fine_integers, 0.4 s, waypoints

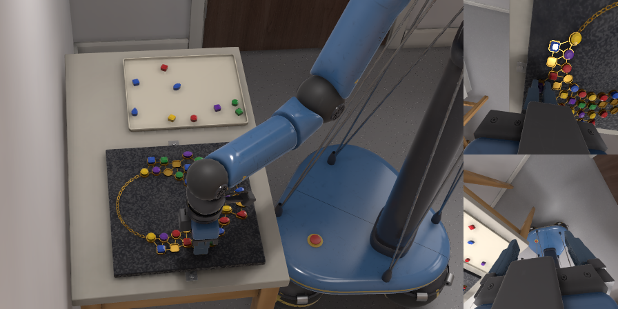R 532 11 141, 0 0 -100, 0 -100 0, 94. L 238 677 44, 0 0 -100, 57 -83 0, 12. Base. Camera -69 1438 1387, 21 -58 -79, -90 -44 9
53183,1114,14110,31414,0,-7,9400,23837,67745,4374,-29981,-9282,28,1228,0,0,0

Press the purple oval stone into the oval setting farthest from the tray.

53167,1104,14118,31414,0,-4,9400,23884,67761,2628,-29970,-9280,15,28,7,15,-1
